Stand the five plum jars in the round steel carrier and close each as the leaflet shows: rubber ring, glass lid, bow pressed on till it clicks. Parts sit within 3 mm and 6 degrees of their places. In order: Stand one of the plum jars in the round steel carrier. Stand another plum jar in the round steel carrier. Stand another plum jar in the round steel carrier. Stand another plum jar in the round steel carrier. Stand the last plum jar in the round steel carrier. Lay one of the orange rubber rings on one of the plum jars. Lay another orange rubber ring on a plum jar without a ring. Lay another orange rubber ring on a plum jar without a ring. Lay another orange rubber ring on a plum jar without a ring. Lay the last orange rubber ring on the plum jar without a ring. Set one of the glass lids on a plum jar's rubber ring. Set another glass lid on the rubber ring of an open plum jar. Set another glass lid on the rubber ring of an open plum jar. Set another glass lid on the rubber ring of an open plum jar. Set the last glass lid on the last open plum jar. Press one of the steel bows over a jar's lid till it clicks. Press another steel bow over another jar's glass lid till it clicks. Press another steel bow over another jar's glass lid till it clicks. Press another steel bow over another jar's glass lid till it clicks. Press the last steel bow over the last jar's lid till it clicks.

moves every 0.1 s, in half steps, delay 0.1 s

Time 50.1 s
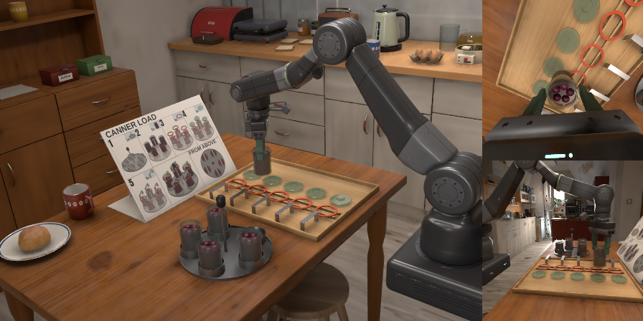C523 R498667631500600500491500400066e550567569

R484490366
R484492366
R484492366
R485492365
R484492366
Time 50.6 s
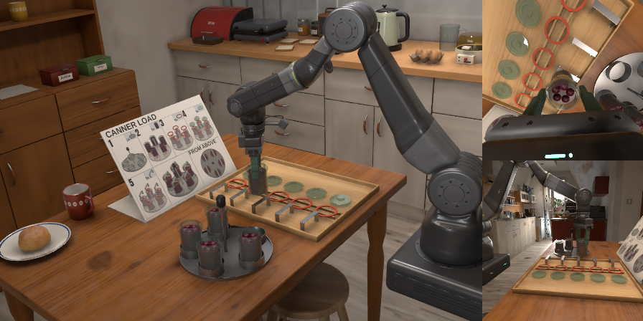C523 R493665595500600500491500400066e553555549

R484492366
R485492371
R487494381
R490508404
R493522431
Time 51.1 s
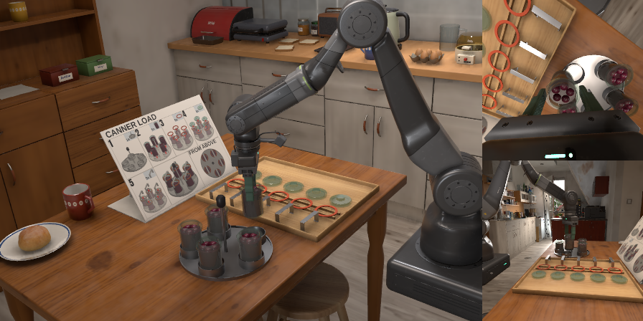C523 R489664562500600500491500400066e556549532

R496530463
R499528487
R501516498
R502504501
hold
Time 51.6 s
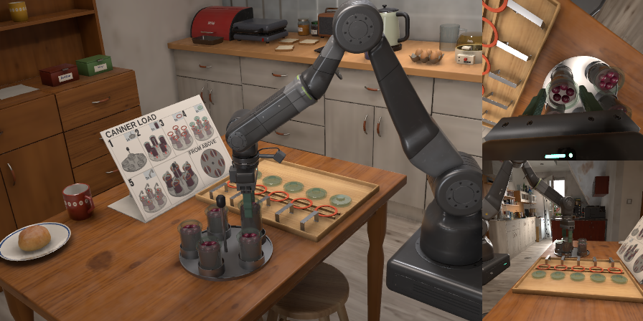C523 R488671555500600500491500400066e552551528

hold
hold
R503496499
R504496500
hold
R504496502
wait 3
R503508499
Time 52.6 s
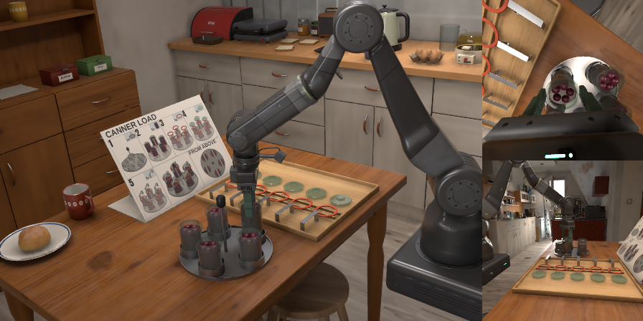C523 R488671555500600500491500400066e552551528

R503520499
R502526501
R502524501
R504522500
R504518500
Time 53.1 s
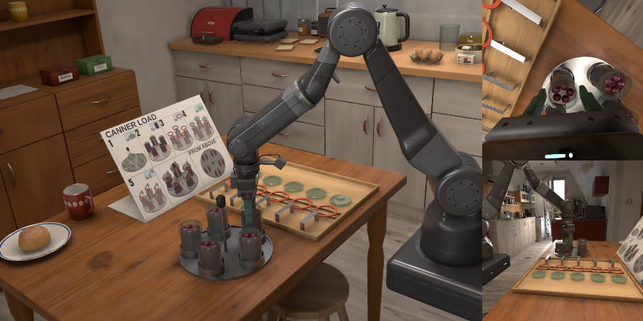C523 R488676555500600500491500400066e549553529

R503510499
hold
R502496501
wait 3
R503498499500500500521
hold
hold
R502498501
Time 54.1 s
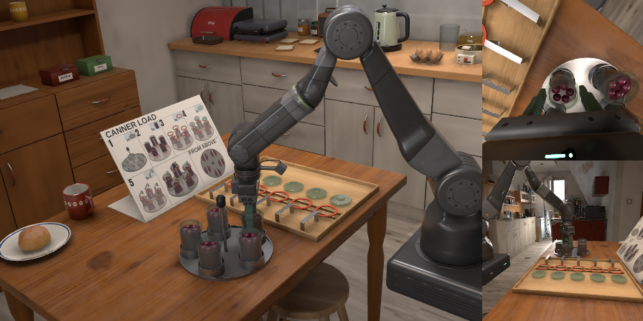C523 R488679555500600500491500400066e548554529

hold
hold
hold
hold
R506470501
R513440506500498500460
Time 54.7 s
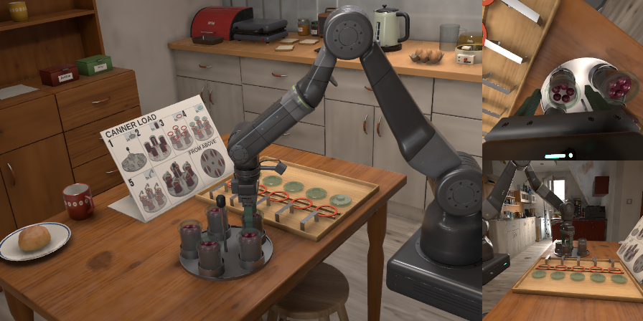C523 R489679555500600500491500400087e547554529

R539432520500490500460
R568448534500480500460
R592480549500462500500
R609508556500444500460
R610522557500434500460
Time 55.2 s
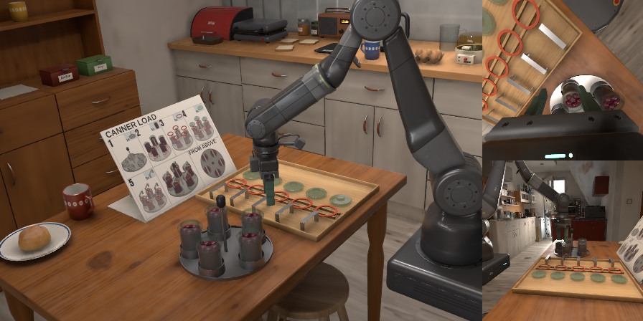C523 R504668563500600500513500401051e562546531

R607524556501432498500
R607526556503432499500
R608526556502434501500
R602530551500446500500
R587536545501460498500
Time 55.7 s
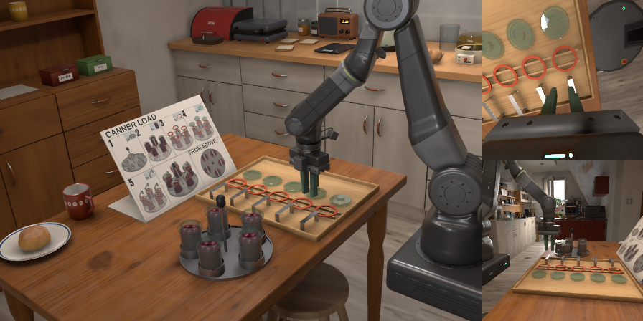C523 R533674578499600499567500426022e572542538

R553540528503478499500
R523538512
R505524502
hold
R501500498500500500500
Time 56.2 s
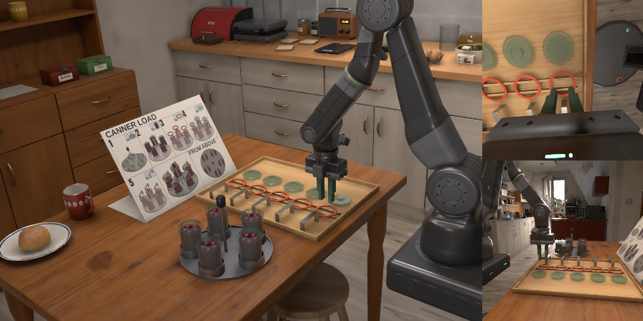C523 R543683583500600500577500436022e571545545

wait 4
R500500500
hold
R500500500
hold
hold
R500522500
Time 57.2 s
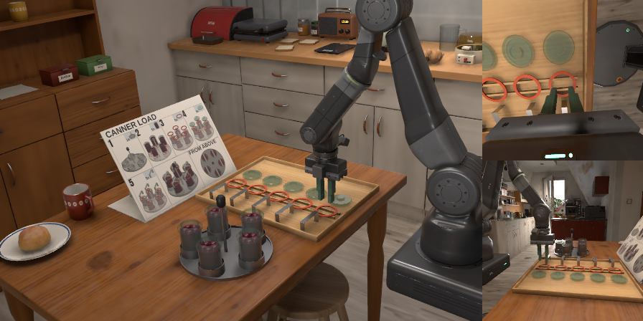C523 R542683583500600500577500436022e570545545

R500542500
R501544498
R501532498
R503516499
R503504499500500500513
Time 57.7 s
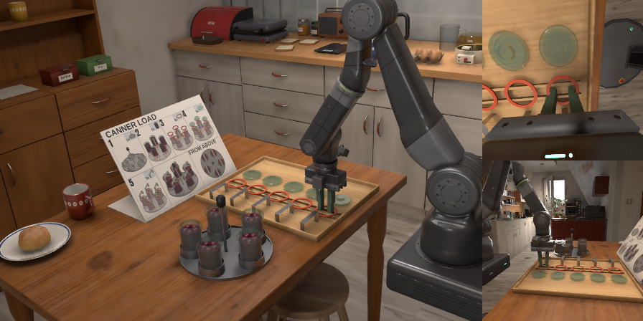C523 R542692583500600500577500436022e563549550

hold
hold
hold
hold
hold
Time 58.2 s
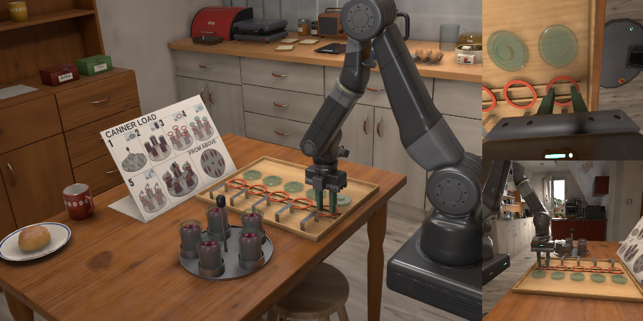C523 R542692583500600500577500436031e563550550

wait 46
R501478498
R497452497
R487424485
R470412469
R446424448
R428448431
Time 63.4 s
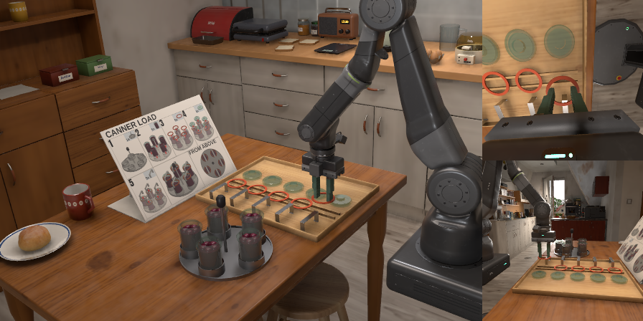C523 R539678580500600500577500436031e573543541

R415470421
R409484414
R408492411
R408492411
R408492411
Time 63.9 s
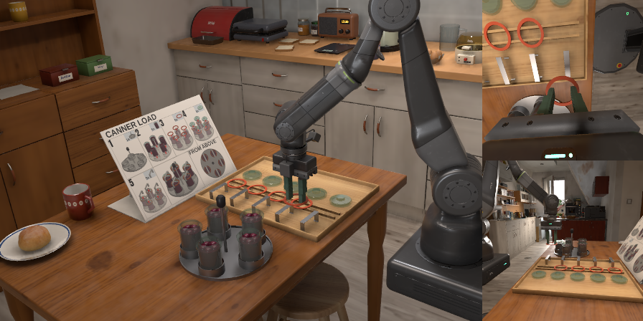C523 R517669559500600500577500436031e570542529

R407492413
R403494418
R399494423
R395492430
R392492437
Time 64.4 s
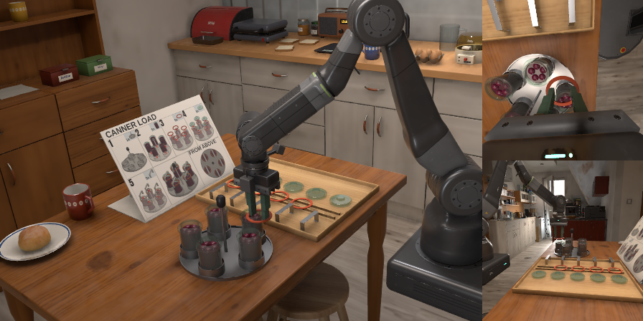C523 R491667537501600500577500436031e558547520

R396494448
R407494457
R429498469
R451506478
R474520489
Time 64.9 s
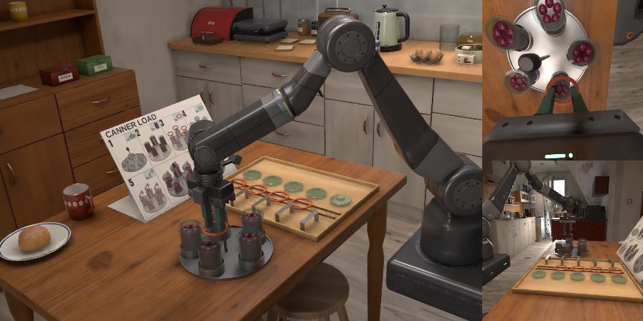C523 R465666524501600500577499436031e543557514

R493528497
R500526500
R502518501
hold
hold
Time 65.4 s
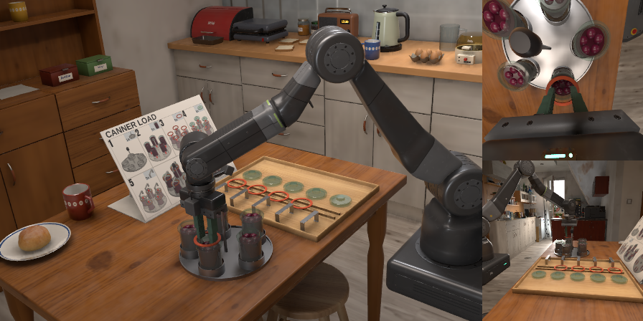C523 R462672522500600500577500436031e538561513

R504498500
hold
hold
R502498501
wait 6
R504496502
hold
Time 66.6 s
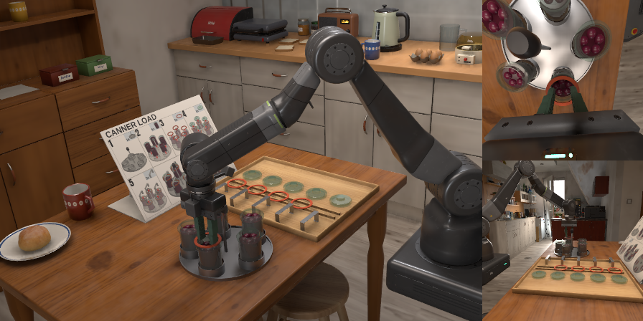C523 R462672523500600500577500436031e538561513

hold
hold
R503500499500500500490
hold
hold
hold
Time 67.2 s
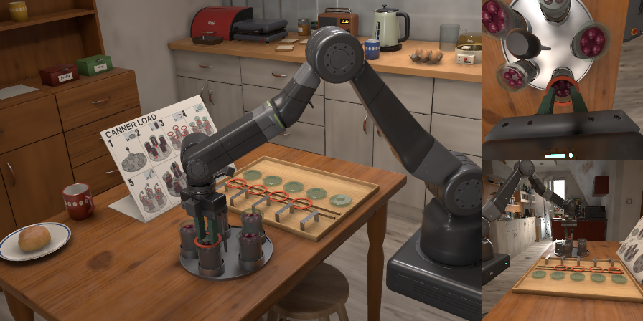C523 R462672523500600500577500436028e538561513

hold
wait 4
R509476504
R523460508
R554466521
R585484535
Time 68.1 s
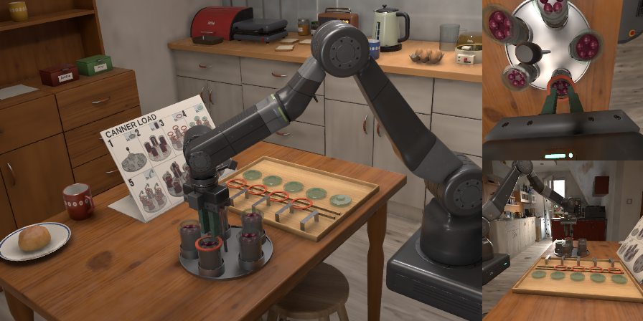C523 R465667524500600500577500436021e541559514

R605496548
R612502558
R607504571
R598504585
R583504600
